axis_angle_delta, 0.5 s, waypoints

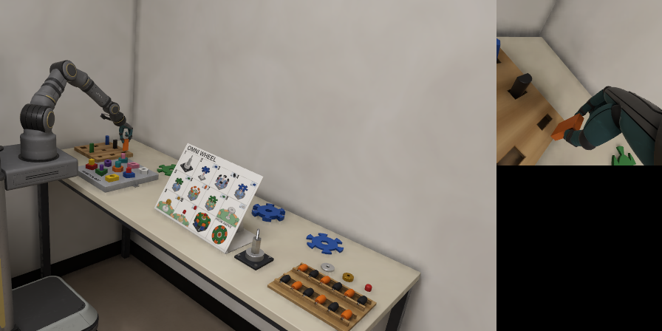R 588 174 895, 0 0 -100, 100 7 0, 12, tips 13 22 104, 12 56 105, 6 36 55. Base. Camera -679 -1651 1597, 74 58 -33, 65 -75 13

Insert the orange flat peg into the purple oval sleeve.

position: -7.4 -9.6 4.9; rotation: 0.01 0.00 1.00 33.0; gripper: 0.0; thumb: 0.1 1.4 -0.4; index: 0.2 -1.5 -0.4; middle: 0.0 0.1 -0.3
base: 0.0 0.0 0.0
